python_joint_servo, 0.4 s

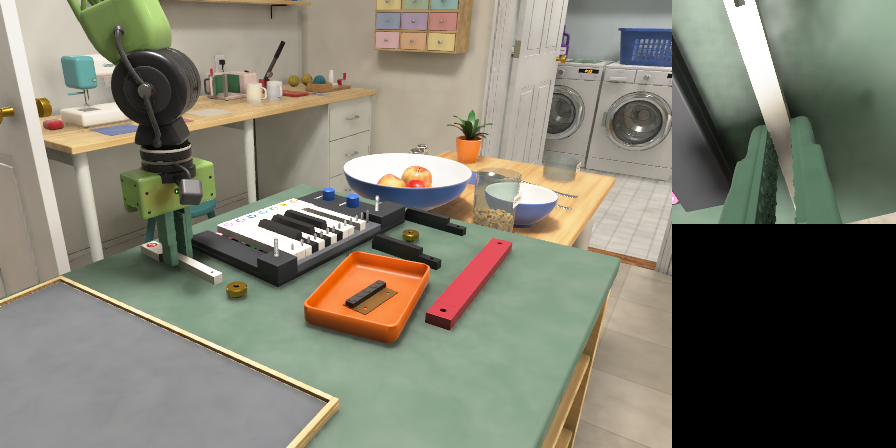R joints -6 29 129 0 22 42, 650 62 840, 0 0 -100, -59 -81 0, 12. Torso joints 531. Camera 910 -559 1158, -6 93 -37, 100 7 1
arm.servo_j([-0.105, 0.510, 2.245, 0.004, 0.390, 0.731])
arm.gripper.move(0.012)
torso.move(0.531)

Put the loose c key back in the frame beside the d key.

arm.servo_j([-0.139, 0.472, 2.146, 0.003, 0.527, 0.766])
arm.gripper.move(0.006)
